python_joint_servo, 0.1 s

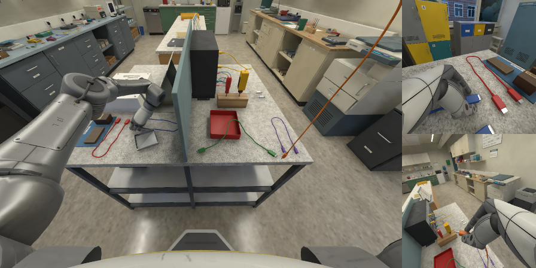R joints 150 103 -102 108 -84 82 -86, 491 -333 1422, 47 48 -74, 71 -71 0, 2, tips 16 35 135, 18 57 136, 7 48 67, -11 47 60. L joints 84 35 -112 41 -85 102 19, 678 377 877, 20 56 -80, 97 -23 8, 17, tips 15 -26 134, 17 -73 135, 7 -47 80, -11 -44 71. Torso joints 714. Base. Head 0 48. Camera 133 -2 1411, 67 0 -74, 0 -100 0
right.servo_j([2.622, 1.800, -1.775, 1.893, -1.471, 1.423, -1.503])
right.gripper.move(0.002)
right.move_thumb(0.016, 0.035, 0.135)
right.move_index(0.018, 0.057, 0.136)
right.move_middle(0.007, 0.048, 0.067)
right.move_ring(-0.011, 0.047, 0.060)
left.servo_j([1.463, 0.603, -1.962, 0.711, -1.485, 1.772, 0.331])
left.gripper.move(0.017)
left.move_thumb(0.015, -0.026, 0.134)
left.move_index(0.017, -0.073, 0.135)
left.move_middle(0.007, -0.047, 0.080)
left.move_ring(-0.011, -0.044, 0.071)
torso.move(0.714)
base.move(0.000, 0.000, 0.000)
head.move(0.001, 0.836)

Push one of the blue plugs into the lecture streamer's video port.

right.servo_j([2.620, 1.796, -1.776, 1.890, -1.471, 1.421, -1.503])
right.gripper.move(0.000)
right.move_thumb(0.018, 0.051, 0.130)
right.move_index(0.020, 0.042, 0.130)
left.servo_j([1.459, 0.599, -1.962, 0.702, -1.486, 1.765, 0.325])
left.gripper.move(0.011)
left.move_thumb(0.016, -0.032, 0.134)
left.move_index(0.016, -0.070, 0.135)
left.move_ring(-0.011, -0.044, 0.072)
head.move(0.001, 0.833)
